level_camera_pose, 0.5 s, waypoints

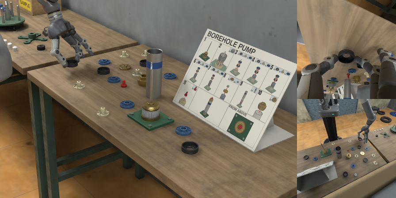R -315 748 1903, 33 91 -24, 59 0 81, 48, tips 0 -37 176, 30 99 175, 0 34 178, -30 97 175. Base. Camera 806, 1 44 90, 100 -2 0
R421687726533591476559500581048t500500500i500500500m500500500r500500500 B500500500

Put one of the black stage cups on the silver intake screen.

R437672705532591476559500580033t500511498i500498501m500484496r500497501
